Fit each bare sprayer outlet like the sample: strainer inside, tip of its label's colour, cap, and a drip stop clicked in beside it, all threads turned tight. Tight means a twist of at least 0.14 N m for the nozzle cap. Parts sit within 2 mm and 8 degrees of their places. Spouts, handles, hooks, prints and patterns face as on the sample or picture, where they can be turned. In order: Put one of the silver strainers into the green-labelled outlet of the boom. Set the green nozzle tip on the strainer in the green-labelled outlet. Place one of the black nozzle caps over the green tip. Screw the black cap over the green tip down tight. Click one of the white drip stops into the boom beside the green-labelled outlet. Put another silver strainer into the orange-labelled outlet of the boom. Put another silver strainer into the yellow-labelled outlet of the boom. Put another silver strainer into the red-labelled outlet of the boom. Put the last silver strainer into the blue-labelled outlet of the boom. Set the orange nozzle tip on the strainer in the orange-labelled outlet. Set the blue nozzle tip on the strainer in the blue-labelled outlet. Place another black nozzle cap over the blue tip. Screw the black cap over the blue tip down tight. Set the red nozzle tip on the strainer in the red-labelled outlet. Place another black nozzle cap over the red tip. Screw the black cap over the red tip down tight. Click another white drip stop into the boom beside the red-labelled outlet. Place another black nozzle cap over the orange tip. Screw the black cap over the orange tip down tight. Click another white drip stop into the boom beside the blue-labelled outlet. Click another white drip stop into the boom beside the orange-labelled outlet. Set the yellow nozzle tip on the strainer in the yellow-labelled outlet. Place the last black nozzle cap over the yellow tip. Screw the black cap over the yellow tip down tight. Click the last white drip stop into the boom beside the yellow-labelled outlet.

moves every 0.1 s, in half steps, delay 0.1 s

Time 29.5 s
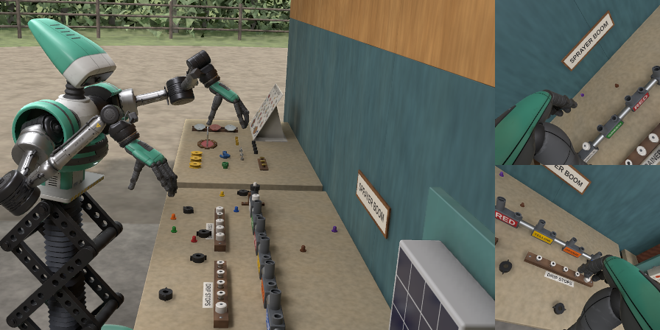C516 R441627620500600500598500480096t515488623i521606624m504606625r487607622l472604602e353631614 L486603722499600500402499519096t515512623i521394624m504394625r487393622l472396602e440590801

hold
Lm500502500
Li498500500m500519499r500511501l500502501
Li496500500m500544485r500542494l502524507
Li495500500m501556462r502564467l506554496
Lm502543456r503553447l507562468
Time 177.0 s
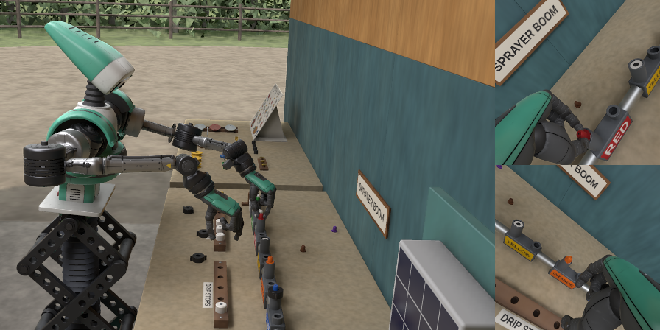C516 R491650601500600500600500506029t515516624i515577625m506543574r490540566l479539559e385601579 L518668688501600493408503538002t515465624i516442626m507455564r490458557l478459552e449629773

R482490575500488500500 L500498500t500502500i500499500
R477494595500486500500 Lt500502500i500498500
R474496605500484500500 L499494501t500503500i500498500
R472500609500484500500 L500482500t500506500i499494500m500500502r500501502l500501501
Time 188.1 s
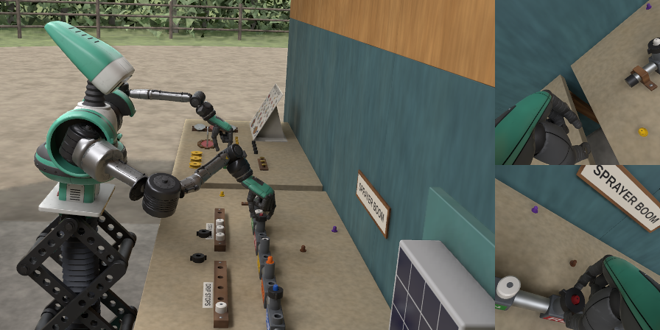C516 R519669687501600500598499478019t514523624i515570625m507544563r490542556l478542551e448632620 L481651823500600500400500495012t515472625i515434626m507456574r490460566l478461560e373601835

R500502497t501498500i500502500
Rt501498500i500502500
Rt500495500i500506500m500500502r500499501l500499501
Rt500490500i500510500m500499506r500499504l500498504
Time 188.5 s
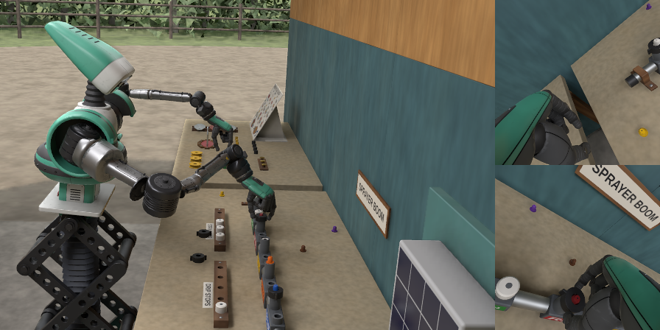C516 R519670686501600500597499478022t515521624i515572625m507544563r490542556l478542551e448632620 L481651823500600500400500495012t515472625i515434626m507456574r490460566l478461560e373601835

Rt500487500i500513500l500499503
Rm500500506r500499507l501499505
Rm500500506l501499504
Rr500499505l501499504
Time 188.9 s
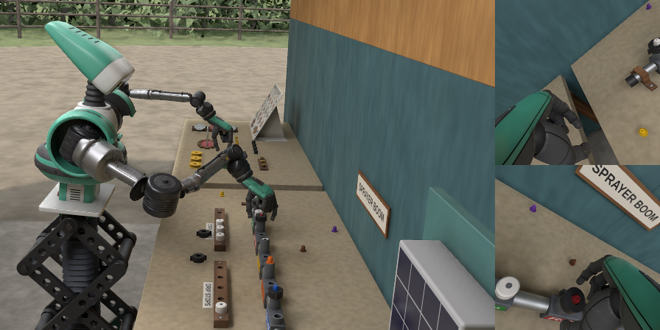C516 R519670686501600500597499478040t515509624i515585626m507544569r490541561l478540555e448632620 L481651823500600500400500495012t515472625i515434626m507456574r490460566l478461560e373601835

Rr500500502
Rr500500502l500500502
R496500499m500500501
R475498489500494500500
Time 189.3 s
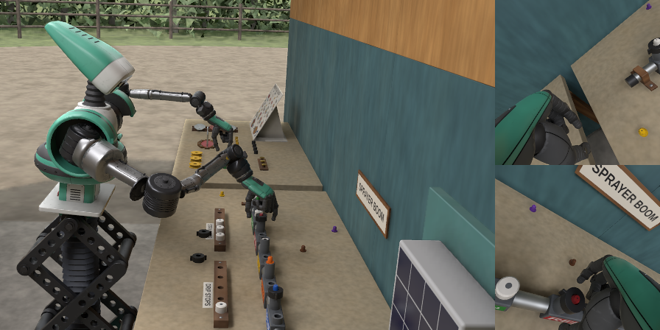C516 R519670686501600500597499478043t515507624i515586626m507543573r490540566l478539559e448632620 L481651823500600500400500495012t515472625i515434626m507456574r490460566l478461560e373601835

R456496477499488501500
R450498475500486500500
R456498480501488501500
R460500491501488501500
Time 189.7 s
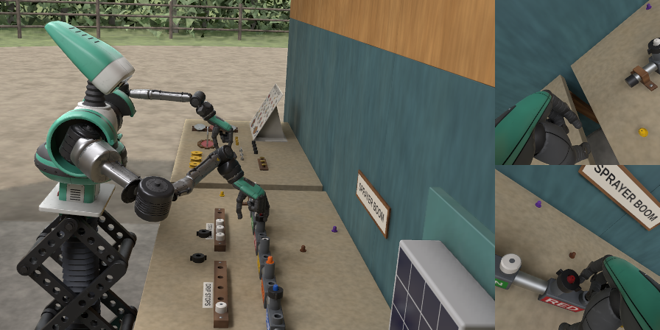C516 R511669682501600500599499485043t515507624i515587625m507543574r490540566l478539560e443632613 L481651823500600500400500495012t515472625i515434626m507456574r490460566l478461560e373601835

R462500504499486501500
R467502516499486501500
R473500524500486500500
R485500532500486500500
